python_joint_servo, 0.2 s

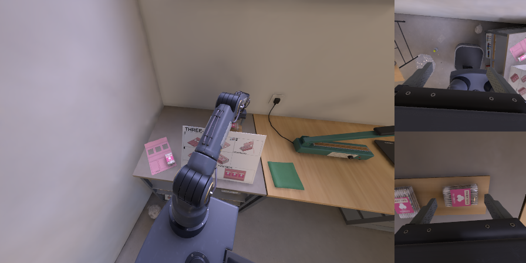R joints 97 52 -4 45 7 64 -25, -27 -795 61, 0 1 -100, -97 -23 0, 96. L joints -29 16 -3 56 -19 115 20, 411 172 548, 0 0 -100, 0 -100 0, 110. Torso joints 568. Base. Head -70 51. Camera -2 -74 776, 22 -59 -77, -94 -35 0
right.servo_j([1.699, 0.906, -0.065, 0.785, 0.119, 1.114, -0.431])
right.gripper.move(0.096)
left.servo_j([-0.514, 0.288, -0.055, 0.985, -0.328, 2.009, 0.341])
left.gripper.move(0.110)
torso.move(0.568)
base.move(0.000, 0.000, 0.000)
head.move(-1.214, 0.884)

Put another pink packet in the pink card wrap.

right.servo_j([1.695, 0.921, -0.068, 0.797, 0.119, 1.075, -0.425])
head.move(-1.212, 0.883)
